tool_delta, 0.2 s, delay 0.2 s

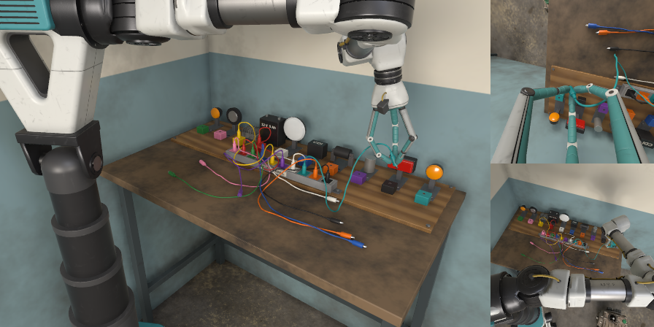R 369 431 856, 21 98 -3, -52 14 84, 7, tips 0 -11 197, 8 5 198, -8 5 198. Base. Camera 608, -1 46 89, 100 1 0

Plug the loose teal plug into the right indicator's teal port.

R445492504489499538518t500522491i475484487m527481485 B500500500
